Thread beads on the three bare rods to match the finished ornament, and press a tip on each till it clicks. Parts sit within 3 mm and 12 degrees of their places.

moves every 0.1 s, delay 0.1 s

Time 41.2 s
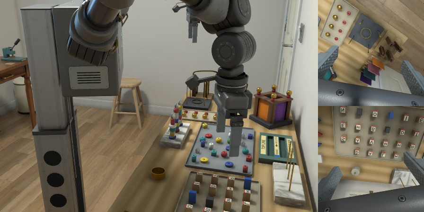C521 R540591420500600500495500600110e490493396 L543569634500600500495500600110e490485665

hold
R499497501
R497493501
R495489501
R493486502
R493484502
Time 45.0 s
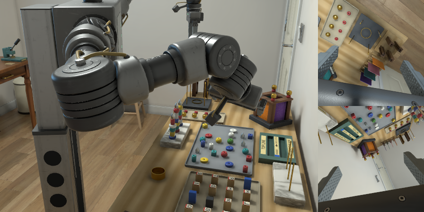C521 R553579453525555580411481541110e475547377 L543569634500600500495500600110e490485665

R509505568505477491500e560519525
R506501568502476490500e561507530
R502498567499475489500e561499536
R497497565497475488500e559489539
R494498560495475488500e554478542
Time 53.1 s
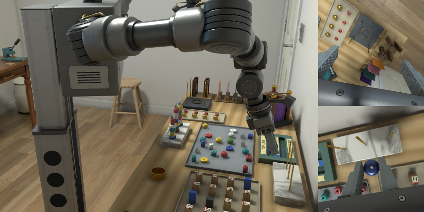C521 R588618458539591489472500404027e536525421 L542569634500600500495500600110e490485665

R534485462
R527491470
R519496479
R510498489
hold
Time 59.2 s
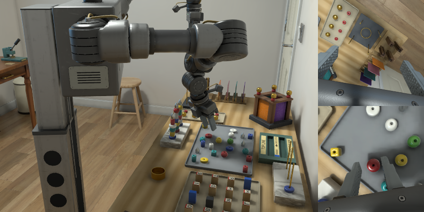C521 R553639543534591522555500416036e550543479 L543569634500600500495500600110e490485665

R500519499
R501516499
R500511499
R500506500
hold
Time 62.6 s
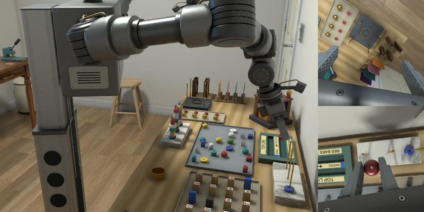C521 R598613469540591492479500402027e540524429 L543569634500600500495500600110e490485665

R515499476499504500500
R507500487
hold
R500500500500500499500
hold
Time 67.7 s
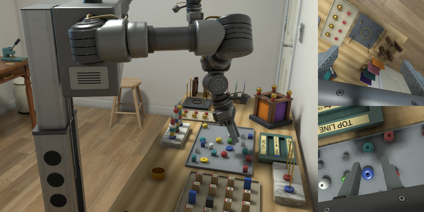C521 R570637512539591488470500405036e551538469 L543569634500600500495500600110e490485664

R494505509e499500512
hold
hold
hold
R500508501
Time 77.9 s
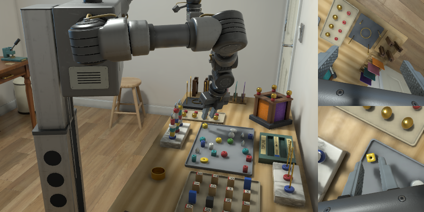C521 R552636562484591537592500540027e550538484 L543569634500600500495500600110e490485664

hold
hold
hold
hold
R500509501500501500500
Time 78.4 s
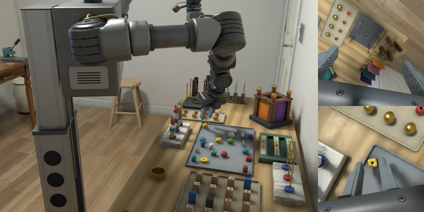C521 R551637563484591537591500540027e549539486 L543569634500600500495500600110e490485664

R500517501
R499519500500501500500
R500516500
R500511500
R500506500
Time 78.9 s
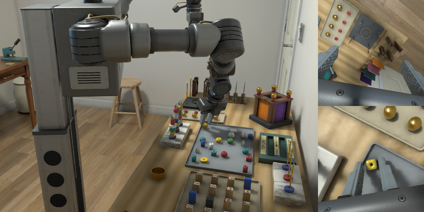C521 R551644563484591537592500539027e549544487 L543569634500600500495500600110e490485664

hold
hold
R500500499500500500486
hold
hold
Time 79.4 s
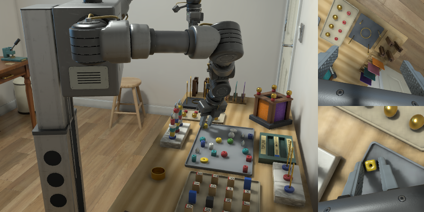C521 R551646563484591537592500539023e549545487 L543569634500600500495500600110e490485664

hold
R500497500
R501486497500502500494e501486495 Le501500500
R504475492500505500500
R508475482500510500500
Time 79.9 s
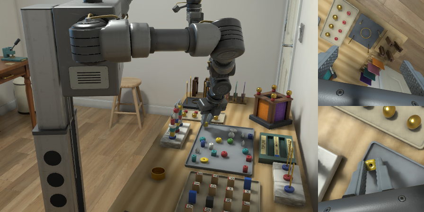C521 R551642562485591538593500537017e549543486 L543569634500600500495500600110e490485664

R511482474500515500500
R514488469501518500500
R515490468500519500500
R514491468500519501500
R514491469500518500500
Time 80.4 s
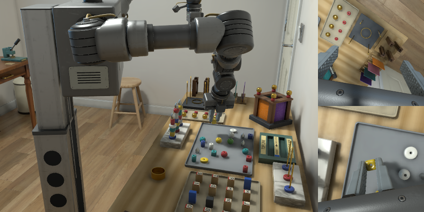C521 R558633548497591541600500508017e551536470 L543569634500600500495500600110e490485665

R514491468500518500500
R514491468500518500500
R514491468500518500500e495490473
R515491467500519500500
R514491468500519500500
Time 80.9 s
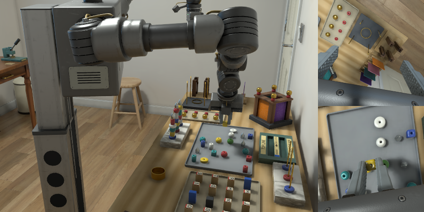C521 R565628530511591540597500474017e549533452 L543569634500600500495500600110e490485665

R514490468500518500500
R514491468499518500500
R514491467499518500500
R514491467500518500500
R514491466500519500500
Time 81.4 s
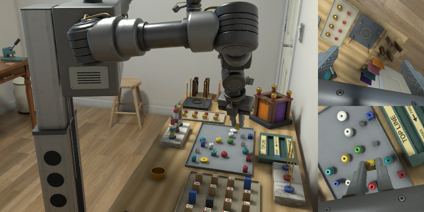C521 R573623513524591533582500443017e545529439 L543569634500600500495500600110e490485665

R514490467500519500500e491490482
R514490467500518500500e491489484
R514491467500518500500
R514491467499519500500
R513491466499519500500
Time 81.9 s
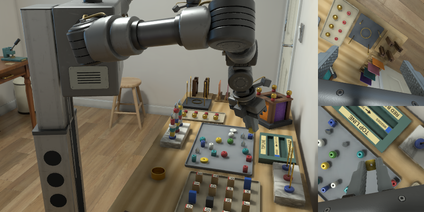C521 R580618495533591524557500418017e539525428 L543569634500600500495500600110e490485665

R513490466500518500500
R513491467500518500500
R513491466500519500500
R513492465499519500500e493493491
R514492466499519500500e494493493
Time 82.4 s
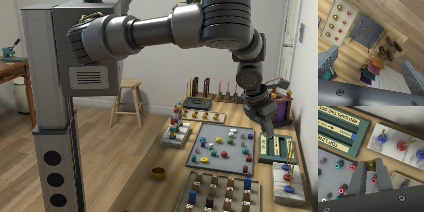C521 R587614476539591511526500403017e535522421 L543569634500600500495500600110e490485665

R513494467500518500500e495495494
R513496465500518500500
R513497465500519500500
R513498465499519500500
R513498465499518500500
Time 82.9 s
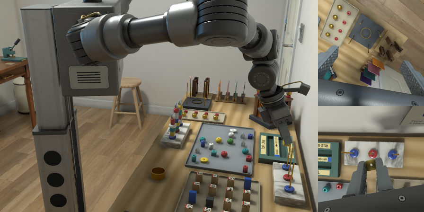C521 R594611458540591497491500400017e532520417 L543569634500600500495500600110e490485665

R512499467500517500500
R510500472500511500500e497511492
R508500478499505500500
R504500486
hold
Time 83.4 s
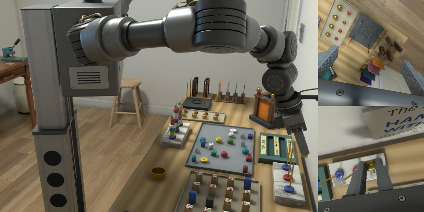C521 R599611443538592488471500404017e531524414 L543569634500600500495500600110e490485665

R500499500500500499500
hold
R500500501
hold
hold
R494500504
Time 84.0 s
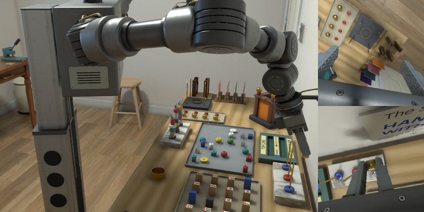C521 R599611442539591488471500404017e530524414 L543569634500600500495500600110e490485665

R488501507
R487504507
R489509506
R493514503
R498515501
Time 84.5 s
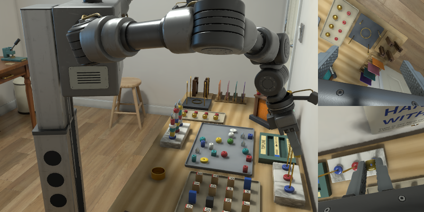C521 R595613445539591488471500404017e530525413 L542569634500600500495500600110e490485665

R500513500
R500510500
R499513500
R500517500
R500523500
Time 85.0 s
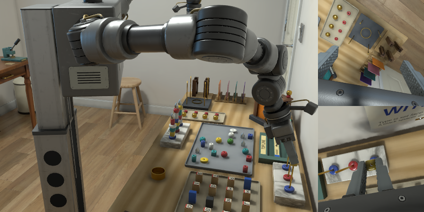C521 R594620445539591488471500404017e531529413 L543569634500600500495500600110e490485665

R500528500
R500529500e504514504
R500527500
R500519500
R499513500
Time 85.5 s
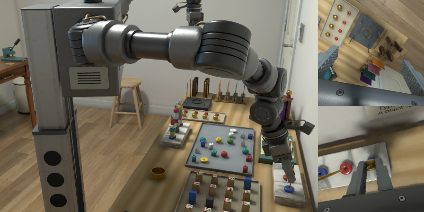C521 R594634445539591488471500404017e533537415 L543569634500600500495500600110e490485665

R500506500
R500502500
hold
hold
R499500500500500500510
R499500500500500500509
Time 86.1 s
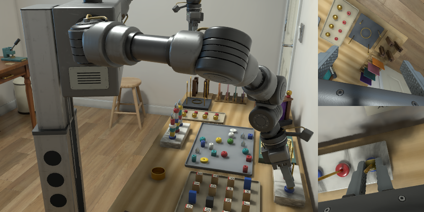C521 R594638446539591488471500404017e534539415 L543569634500600500495500600110e490485665

hold
hold
R500491500
R500476500
R500462501
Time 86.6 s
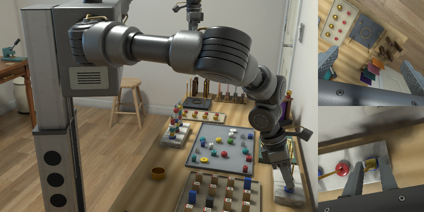C521 R594636445539591488471500404026e533538415 L543569634500600500495500600110e490485665

R500454501
R497461511
R493477528e509482517
R491494540500500501507
R491507545
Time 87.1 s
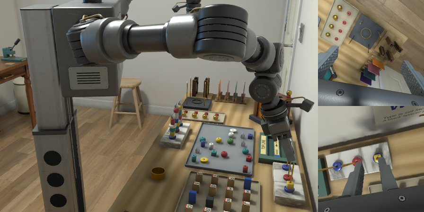C521 R593618451539591488471500404026e533527416 L542569634500600500495500600110e490485665

R489515546
R489518546
R488519545
R489519545e517512540
R489519545e515511542
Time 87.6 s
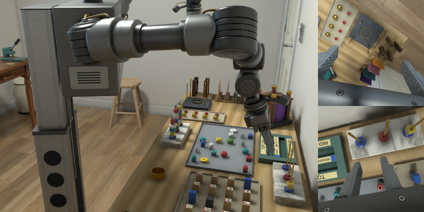C521 R587625475539591488471500404033e543531434 L543569634500600500495500600110e490485665

R489519545e513513543
R489518545e511516544
R490518543e509515545
R490516538
R493511528
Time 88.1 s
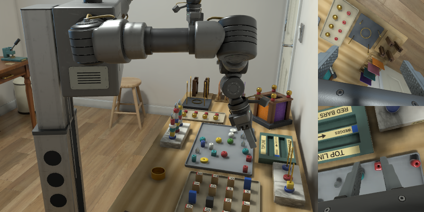C521 R582635499539591488471500404033e550538458 L543569634500600500495500600110e490485665

R496507516
R498503507
hold
hold
hold
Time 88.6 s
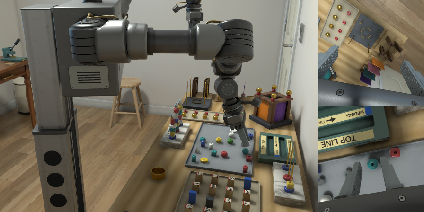C521 R580638508539591488471500404033e551541466 L543569634500600500495500600110e490485665

R500508500
R501516500
R500519499
R500516499
R500511500
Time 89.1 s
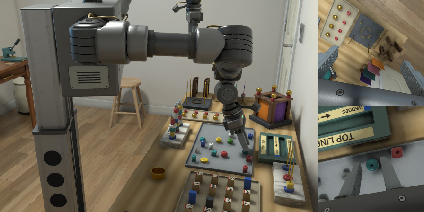C521 R580644508539591488471500404033e551545466 L543569634500600500495500600110e490485665

R500506501
hold
hold
R500500499500500500486
hold
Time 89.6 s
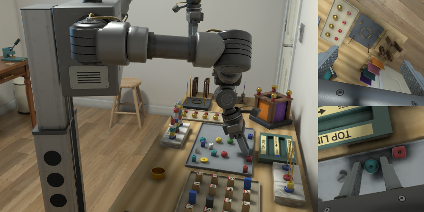C521 R580647508539591488471500404033e551548467 L543569634500600500495500600110e490485665

hold
hold
R500497500
R502484497500500500495
R504471491
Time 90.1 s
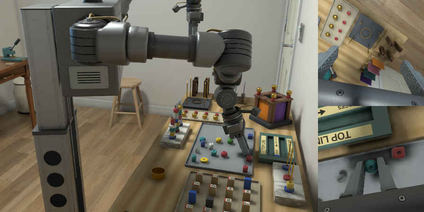C521 R580646508539591488471500404023e551548466 L543569634500600500495500600110e490485665

R510466479
R516468466
R520471460500500500500e494475463
R520473459
R520473459
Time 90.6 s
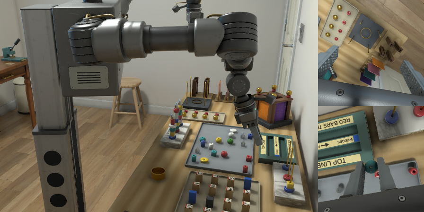C521 R587629493539591488471500404023e549535453 L543569634500600500495500600110e490485665

R520473460
R520473460
R520476459
R521481457
R521485458e488491477
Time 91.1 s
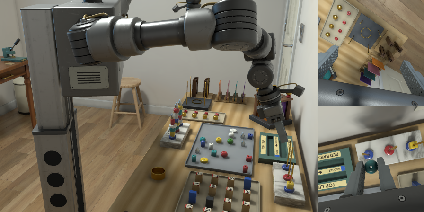C521 R598616470539591488471500404023e542526434 L543569634500600500495500600110e490485665

R517491466
R512495477
R506499488
R502499496
hold
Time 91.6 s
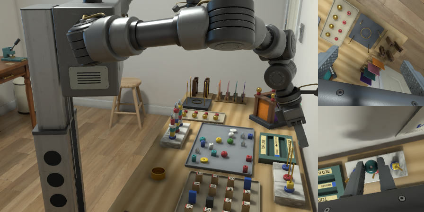C521 R605612457539591488471500404023e538524426 L543569634500600500495500600110e490485665

hold
R493500504
R486501506
R486503506
R490506505
R495509502
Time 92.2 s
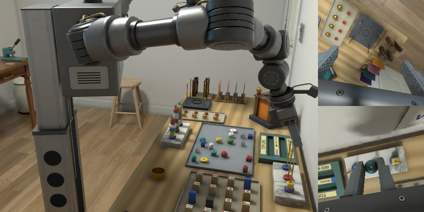C521 R601613459539591488471500404023e538524425 L543569634500600500495500600110e490485665

R498511501
R500518500
R500524500
R500529500
R500532500
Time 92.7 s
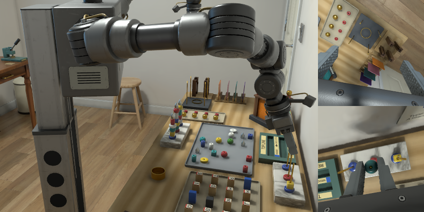C521 R599621460539591488471500404023e539529425 L543569634500600500495500600110e490485665

R500533500e504520504
R500531500e503516505
R500524500
R499516500
R499507500
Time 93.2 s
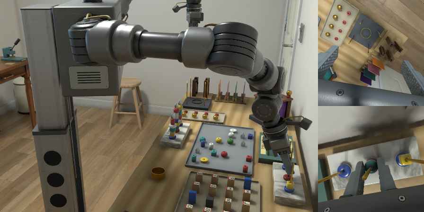C521 R599637460539591488471500404023e541539428 L543569634500600500495500600110e490485665

hold
hold
R500500500500500500510
R500500500500500500509
hold
hold
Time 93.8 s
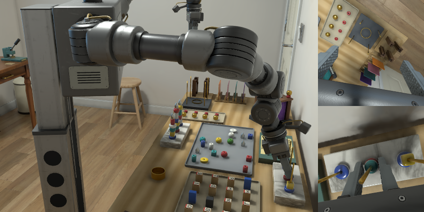C521 R599639460539591488471500404033e541541428 L543569634500600500495500600110e490485665

R500497500
R500483500
R500467500
R500454500
R499450502
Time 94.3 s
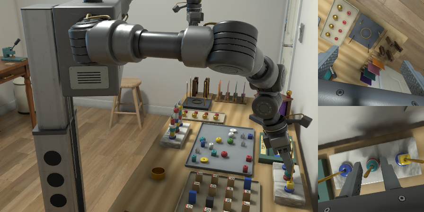C521 R599632460539591488471500404032e540536427 L543569634500600500495500600110e490485665

R496454510
R493464521e501473512
R490483535500499500500
R487500545
R485512549500498501500
